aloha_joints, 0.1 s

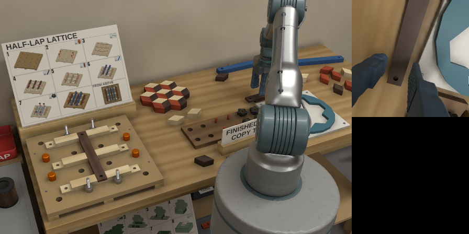R joints 33 58 79 0 44 -125, 580 -354 54, -1 0 -100, -100 -5 1, 39. Torso joints 298. Base. Camera -657 631 1077, 72 -34 -60, -41 -91 2
[0.571, 1.004, 1.376, -0.002, 0.764, -2.189, 0.43, 0.298, 0.000, 0.000, 0.000]

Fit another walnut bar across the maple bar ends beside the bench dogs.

[0.569, 1.010, 1.374, -0.007, 0.753, -2.181, 0.43, 0.298, 0.000, 0.000, 0.000]
